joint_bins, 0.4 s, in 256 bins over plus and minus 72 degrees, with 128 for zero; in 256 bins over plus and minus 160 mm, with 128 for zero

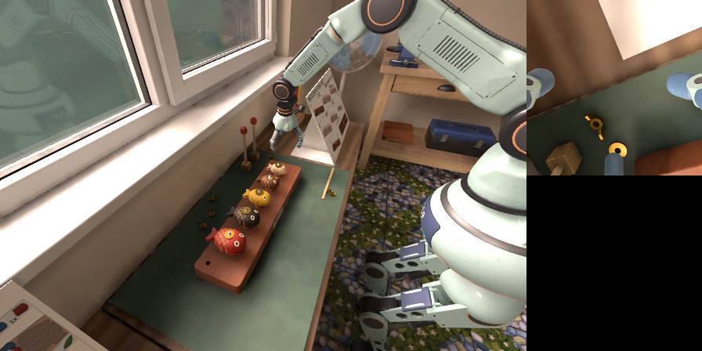R joints 16 47 82 -15 38 -129, 552 -215 85, 5 -22 -97, -57 80 -21, 99, tips 0 -61 147, 48 28 147, -48 27 147. Torso joints 254. Base. Camera 295 598 592, 31 -71 -63, -92 -39 -1

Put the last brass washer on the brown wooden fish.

128 127 126 132 131 124 123 128 136 128 119 123 121 137 123 121 128 128 128 128
